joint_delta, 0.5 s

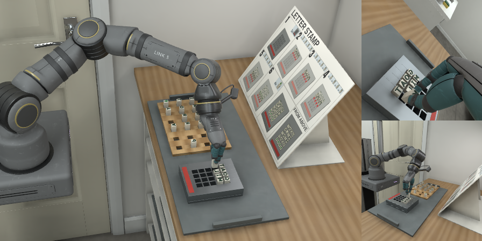R joints -37 65 -80 81 32 63 61, 535 -166 76, 0 0 -100, -3 -100 0, 2, tips 13 28 105, 14 47 106, 5 37 53. Torso joints 534. Base. Camera 232 -1017 913, 19 76 -63, 98 -22 3

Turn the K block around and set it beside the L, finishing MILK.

R500505513514506472489498t502512497i502486495m500500500 B500500500
